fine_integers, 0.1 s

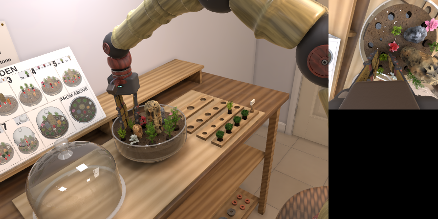R 687 -252 133, -1 1 -100, -99 -13 0, 31. Camera 223 422 644, 38 -77 -51, -92 -39 -9
68716,-25184,13333,-23630,20663,147,3134

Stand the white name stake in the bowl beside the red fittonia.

68729,-25226,15788,-23626,20662,132,3133
